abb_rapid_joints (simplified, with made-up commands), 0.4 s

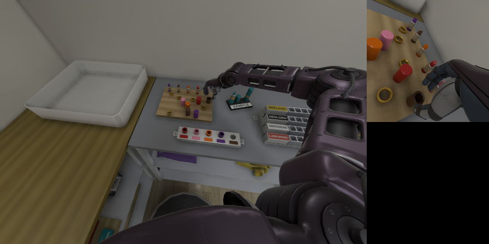R joints 94 59 -113 90 79 -35 21, 569 -273 64, 0 0 -100, 95 31 0, 34, tips 13 16 104, 20 62 105, 6 63 105, -8 34 55, -18 33 50. Torso joints 616. Head -14 54. Camera 121 -21 527, 56 -14 -81, -25 -97 0
MoveAbsJ [94.0,58.7,-112.7,89.8,79.3,-35.1,20.7], v10, fine, tool0;
g_MoveTo 34.4;
Set_thumb [12.9,15.6,104.2];
Set_index [20.2,62.4,105.3];
Set_middle [5.5,63.0,105.2];
Set_ring [-8.1,33.9,55.1];
Set_little [-18.1,32.7,50.0];
Set_torso [615.9];
Set_head [-14.3,54.4];

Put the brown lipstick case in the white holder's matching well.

MoveAbsJ [93.2,58.5,-112.8,89.5,78.5,-34.4,21.2], v10, fine, tool0;
g_MoveTo 34.8;
Set_thumb [13.1,15.7,104.2];
Set_index [20.2,63.0,105.3];
Set_middle [5.5,63.6,105.1];
Set_ring [-8.1,33.9,54.6];
Set_little [-17.9,32.7,50.1];
